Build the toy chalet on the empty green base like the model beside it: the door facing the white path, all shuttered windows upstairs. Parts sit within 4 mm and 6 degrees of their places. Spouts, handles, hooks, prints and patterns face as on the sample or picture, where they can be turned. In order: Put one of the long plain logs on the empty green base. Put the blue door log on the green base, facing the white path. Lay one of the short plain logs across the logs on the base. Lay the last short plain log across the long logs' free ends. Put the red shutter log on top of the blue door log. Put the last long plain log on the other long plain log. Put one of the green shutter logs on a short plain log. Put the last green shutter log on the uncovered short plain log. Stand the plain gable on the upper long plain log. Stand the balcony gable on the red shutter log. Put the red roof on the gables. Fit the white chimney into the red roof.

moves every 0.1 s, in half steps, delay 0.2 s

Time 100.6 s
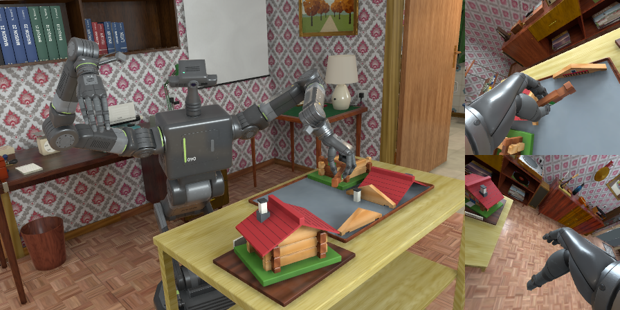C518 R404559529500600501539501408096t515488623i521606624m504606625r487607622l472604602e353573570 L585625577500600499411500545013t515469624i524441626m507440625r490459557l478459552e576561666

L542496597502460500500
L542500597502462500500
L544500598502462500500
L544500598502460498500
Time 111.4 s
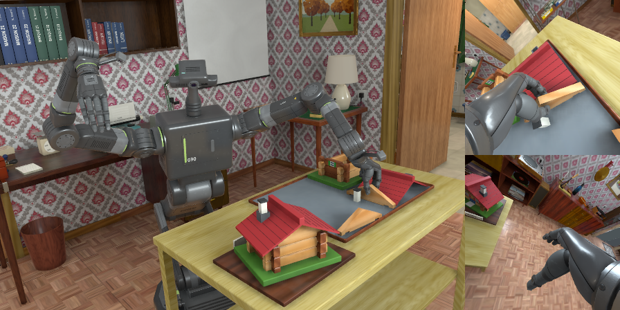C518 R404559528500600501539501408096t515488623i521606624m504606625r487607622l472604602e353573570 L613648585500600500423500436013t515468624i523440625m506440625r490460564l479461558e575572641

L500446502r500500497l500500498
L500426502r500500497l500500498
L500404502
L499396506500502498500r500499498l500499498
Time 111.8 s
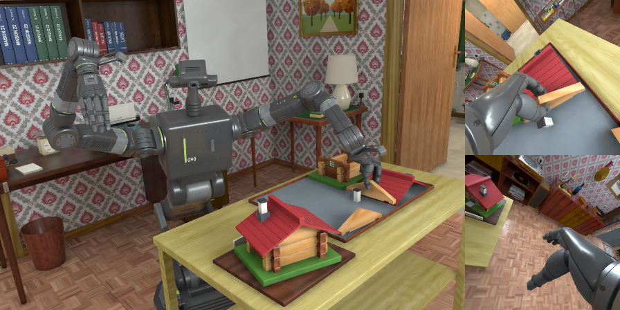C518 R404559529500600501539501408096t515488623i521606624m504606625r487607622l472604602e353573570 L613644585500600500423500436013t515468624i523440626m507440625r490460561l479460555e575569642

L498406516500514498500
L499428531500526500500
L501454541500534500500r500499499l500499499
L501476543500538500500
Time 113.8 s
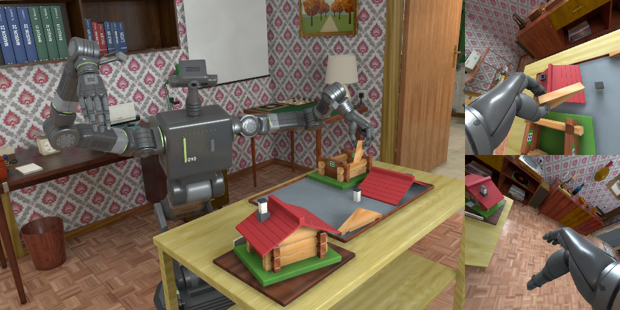C518 R404558529500600500539501408096t515488623i521606624m504606625r487607622l472604602e353573570 L614617620500600499410500543013t515468624i523440626m507440625r490458556l478458551e583610698

L499498543502540498500
L497500540500538498500e488538506
L498502536500534500500e489524514
L499504531500528500500e490514518
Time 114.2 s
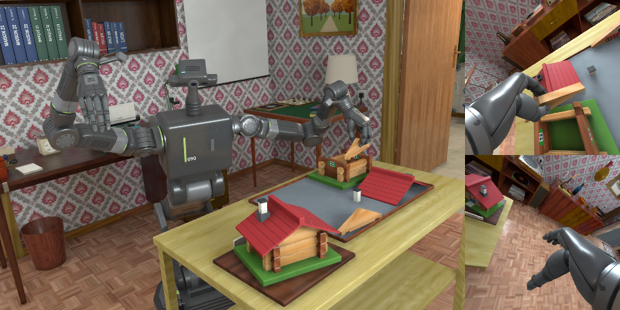C518 R404558529500600500539501408096t515488623i521606624m504606625r487607622l472604602e353573570 L614617629500600500425500566013t515468624i523440626m507440625r490458556l478458551e580625697

L500510520500518500500e490510516
L498520510502508500500e491510514
L498512502
hold
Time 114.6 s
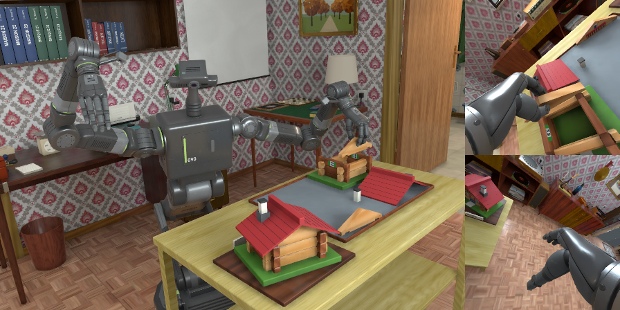C518 R404558529500600500539501408096t515488623i521606624m504606625r487607622l472604602e353573569 L614618635500600499439501580013t515468624i523440626m507440625r490458556l478458551e578629700

hold
hold
hold
L498498500
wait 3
L496500499498500500500
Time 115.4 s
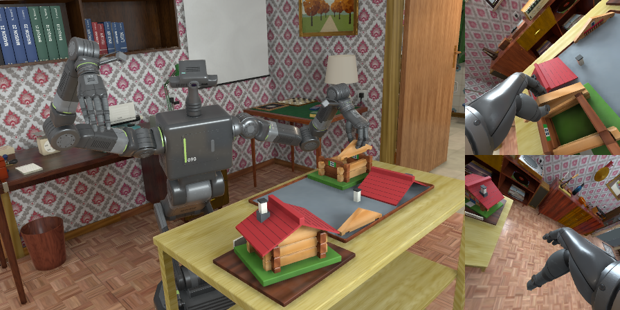C518 R404558529500600500539501408096t515488623i521606624m504606625r487607622l472604602e353573570 L614620635500600500441500581013t515468624i523440626m507440625r490458556l478458551e577630701

L497502497
L497506497496502499500
L497508497
L496510499
L498510500
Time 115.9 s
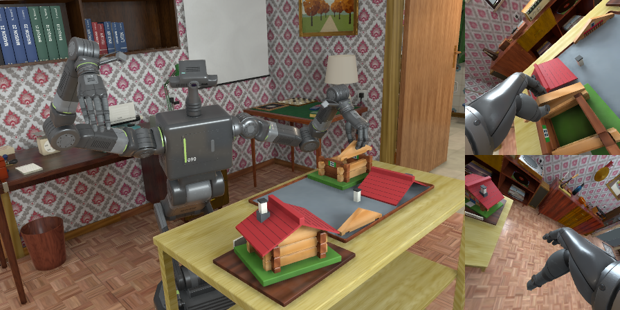C518 R404558529500600500539501408096t515488623i521606624m504606625r487607622l472604602e353573570 L613621635500600499441501581013t515468624i523440626m507440625r490458556l478458551e577631701

L498510500
L498508500
L498510502
L500510502
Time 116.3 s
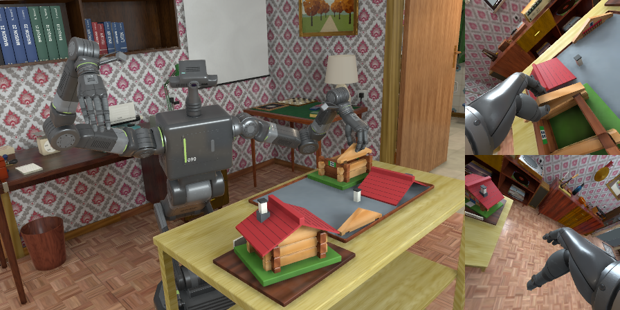C518 R404558529500600500539501408096t515488623i521606624m504606625r487607622l472604602e353573570 L613624635500600498442502581013t515468624i523440626m507440625r490458556l478458551e576634701

L500510502
L498508500
L498510500
L498506500
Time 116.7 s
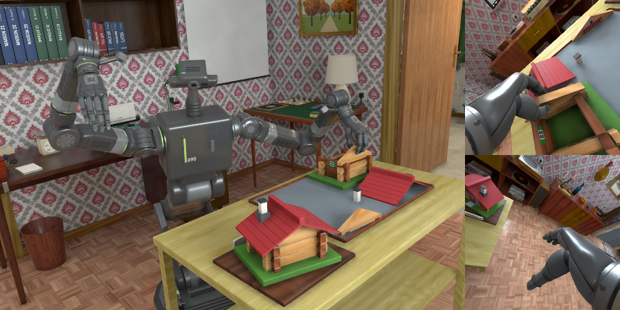C518 R404558529500600500539501408096t515488623i521606624m504606625r487607622l472604602e353573570 L613626635500600498441502581013t515468624i523440626m507440625r490458556l478458551e575636701

hold
hold
Lt501493498i500504499m499504499
Lt500499500i500501500m500501500
Lt500501500i500499500m500499500
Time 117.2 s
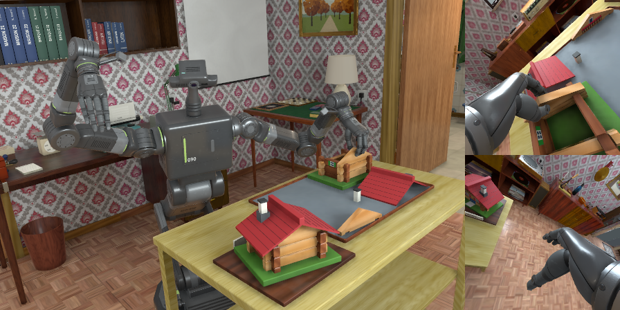C518 R404558529500600500539501408096t515488623i521606624m504606625r487607622l472604602e353573570 L613628635500600498442502581014t515468624i524440626m506440625r490458556l478458551e574637701

L500498502t500501500i499498500m500498500
Lt500502500i500497500m500497500
Lt500502500i500497500m500497500
Lt500507500i500492500m500493500r500501502l501502502
L498494500t500505500r500502506l501502503
L498484500i500496500l500502505
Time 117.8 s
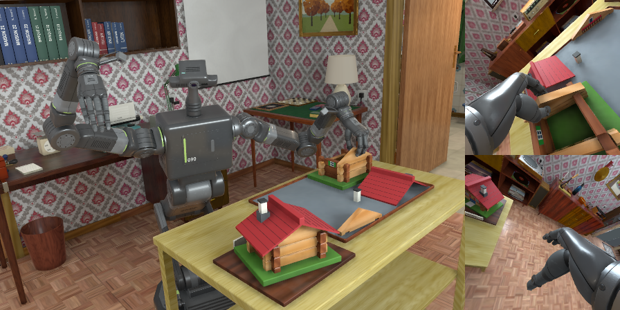C518 R404558529500600500539501408096t515488623i521606624m504606625r487607622l472604602e353573570 L613628635500600498442502581021t515472624i524436626m506436626r490458556l478458551e574637701

L498470500
L499450496r500500502
L495434485r500500502l501500502
L487440448r500500502
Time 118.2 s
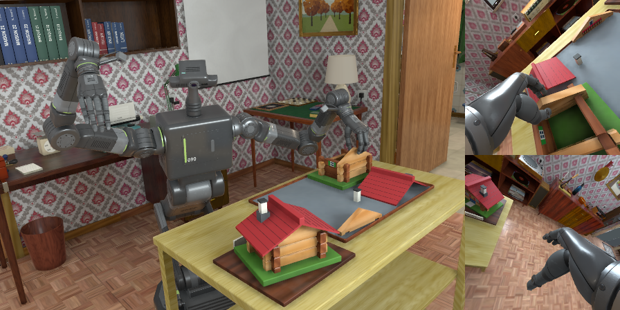C518 R404558529500600500539501408096t515488623i521606624m504606625r487607622l472604602e353573570 L613624634500600498442502581030t515476624i524430626m506430626r490460562l478461556e575635701

L478460413500500498500r500500502l501500502
L475476394500502498500r500500502l500500502
L474486390500502500500
L474492390
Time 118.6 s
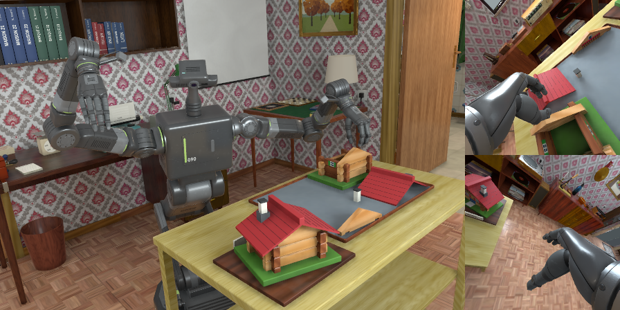C518 R404558529500600500539500408096t515488623i521606624m504606625r487607622l472604602e353573570 L610614622501600499442501581031t515476624i524430626m506430626r490460565l479461558e581619699

L474496390e497344469
L474498388498502500500e493362441
L472500387
L472500385
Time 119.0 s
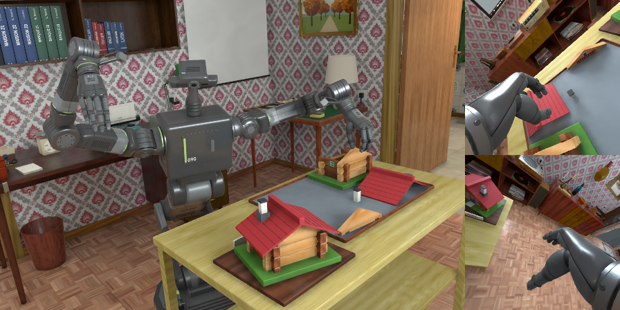C518 R404558529500600500539500408096t515488623i521606624m504606625r487607622l472604602e353573570 L605613599501600500442500582031t515476624i524430626m506430626r490460566l478461559e582588696

L474504390498502502500
L474508390
L474514390
L472526389498502500500
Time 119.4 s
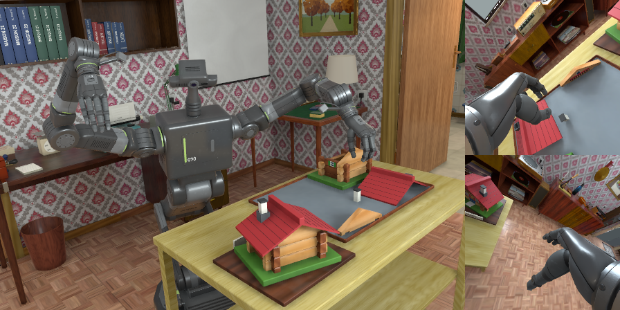C518 R404559528500600500539501408096t515488623i521606624m504606625r487607622l472604602e353573570 L600613576500600500443500582031t515476624i524430626m506430626r490460566l478461559e579567678

L474536396
L477548403498502500500
L479558411e486528407
L483566431e496544425
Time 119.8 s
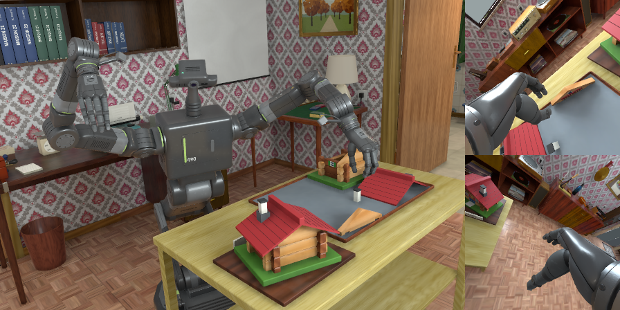C518 R404559528500600500539501408096t515488623i521606624m504606625r487607622l472604602e353573570 L595619553500600500444500583031t515476624i524430626m506430626r490460566l478461559e575562655

L490566455
L495552476
L498538491
L500520500500502500500
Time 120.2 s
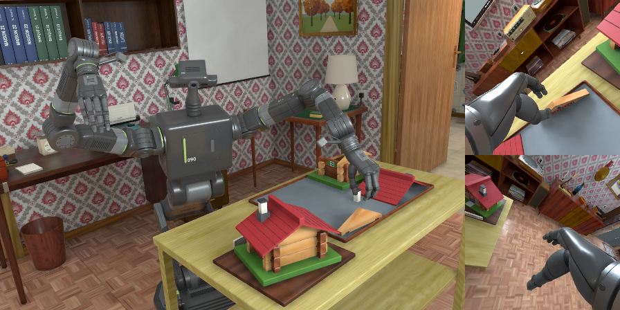C518 R404559528500600501539501408096t515488623i521606624m504606625r487607622l472604602e353573570 L591633540500600500445500583031t515476624i524430626m506430626r490460566l478461559e573568639

hold
hold
hold
hold
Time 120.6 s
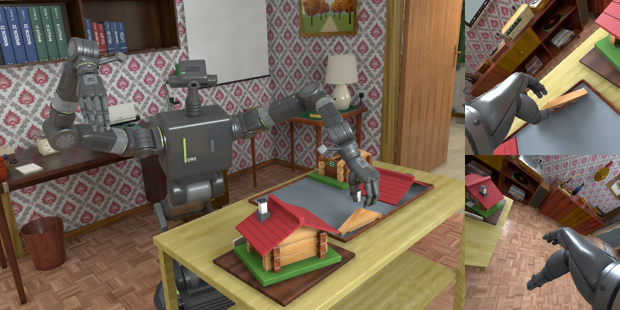C518 R404559529500600500539501408096t515488623i521606624m504606625r487607622l472604602e353573570 L591637539500600500445500584031t515476624i524430626m506430626r490460566l478461559e573570637

hold
L501498504
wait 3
L499514504
L497532503
L499546504
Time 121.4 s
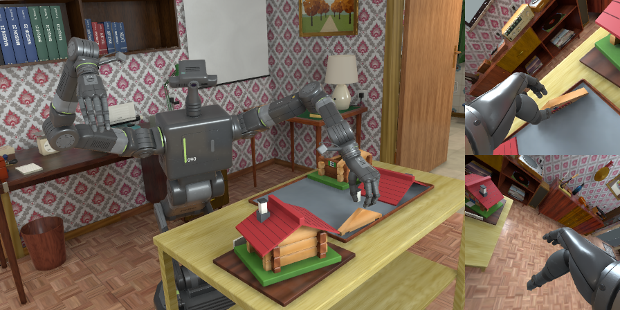C518 R404559529500600501539501408096t515488623i521606624m504606625r487607622l472604602e353573570 L592637540500600500445500584031t515476624i524430626m506430626r490460566l478461559e573570637

L500542502
L500532502
L500520502
L500508502
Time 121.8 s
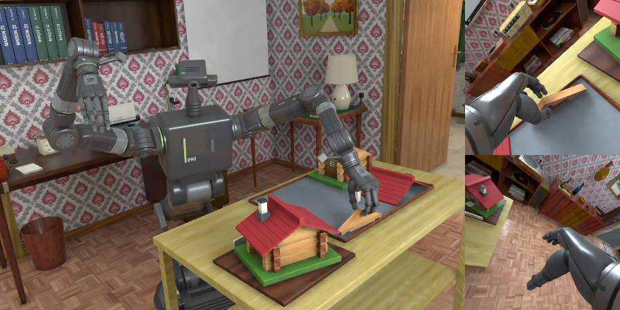C518 R404559528500600501539501408096t515488623i521606624m504606625r487607622l472604602e353573570 L591645540500600500445500584031t515476624i524430626m506430626r490460566l478461559e574573636

hold
L500498502
hold
Lt500497500i500505500m500503500
Lt500495500i500507500m500506500
Lt500495500i500507500
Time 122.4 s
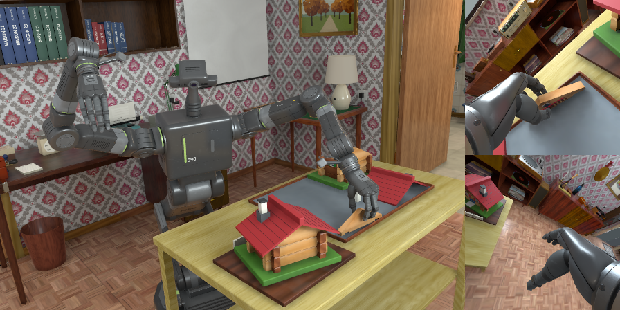C518 R404559529500600500539501408096t515488623i521606624m504606625r487607622l472604602e353573570 L591648540500600500445500584031t515476624i524430626m506430626r490460566l478461559e574574636

Lt500496500i500507500m500506500
Lt500496500i500507500m500506500
Lt500496500i500507499m500506499
Lt500501500i500502499m500506500
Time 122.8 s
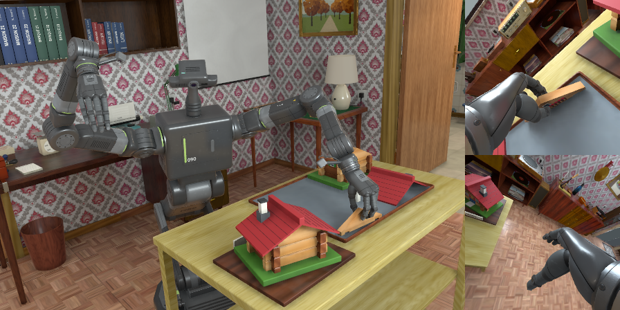C518 R404559528500600501539501408096t515488623i521606624m504606625r487607622l472604602e353573570 L591648540500600500445500584018t515471624i524438626m506437626r490460566l478461559e574574636

Lt500495499i499504499m500502499
Lt501488497i499506498m500503498r500500498l501500499
Lt502481495i499509498m500505497r500500497l501500497
L500496502i498510497m499506497
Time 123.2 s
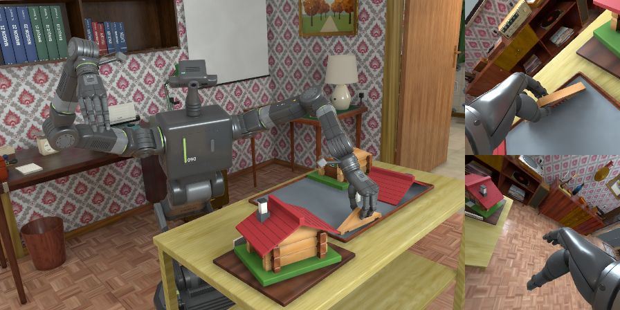C518 R404559528500600501539501408096t515488623i521606624m504606625r487607622l472604602e353573570 L591648540500600500445500584015t515472625i524442626m506442626r490460566l478461559e574574636

L500484502t502482495m499508497r500500497l501500497
L500468502i498511496r500500497
L501446506l501499498
L501428513r500500497l500500498
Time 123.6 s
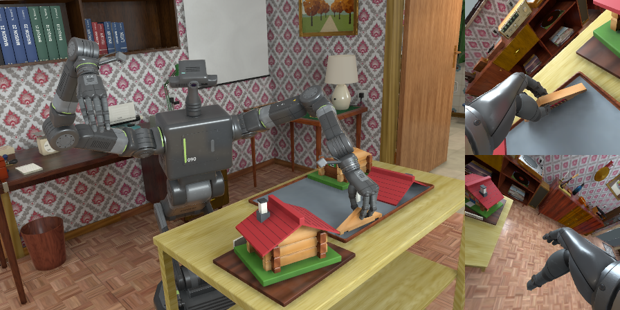C518 R404559528500600501539501408096t515488623i521606624m504606625r487607622l472604602e353573570 L591647540500600500445500584013t515470625i524442626m506441625r490460562l479461556e574574636

L501412525
L501404539500498500500r500499497l500500498
L503404558
L505414571
